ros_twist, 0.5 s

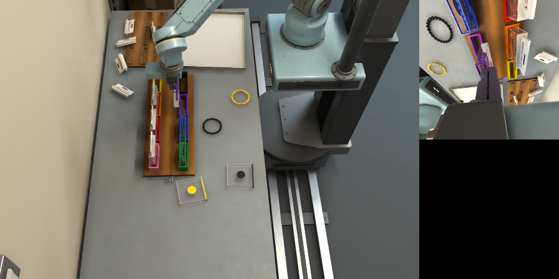R 526 324 141, 2 1 -100, 100 0 2, 1. Base. Camera 440 1237 1281, -2 -53 -85, -100 3 0

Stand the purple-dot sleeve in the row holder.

twist: {linear: {x: -0.005, y: 0.000, z: -0.010}, angular: {x: -0.01, y: 0.03, z: 0.00}}
gripper: {position: 0.000}
cmd_vel: {linear: {x: 0.000, y: 0.000}, angular: {z: 0.000}}
